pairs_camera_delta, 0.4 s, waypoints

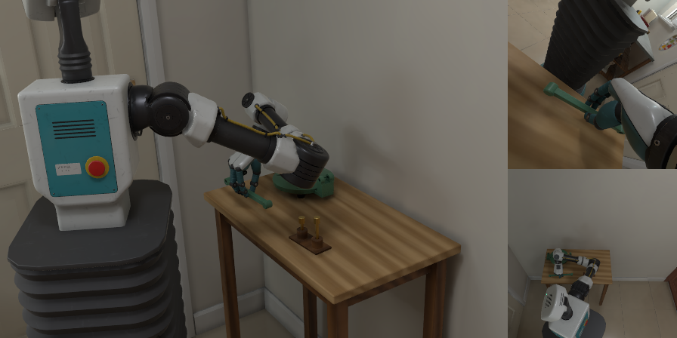R -17 59 1773, 6 92 39, -83 26 -48, 9, tips 15 34 125, 24 57 126, 6 58 126, -10 42 56, -22 42 51. Base. Camera 810, -6 -92 -39

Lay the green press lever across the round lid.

position x=-2 y=-1 z=+0 rotation rx=+0.0 ry=+0.0 rz=-0.1 grip=-9 thumb thumb_x=+2 thumb_y=+20 thumb_z=-7 index index_x=-2 index_y=-11 index_z=-4 middle middle_x=-1 middle_y=-9 middle_z=-4 ring ring_x=+0 ring_y=+0 ring_z=+0 little little_x=+0 little_y=+0 little_z=+0 | base forward=+45 left=+88 turn_left=-8.7
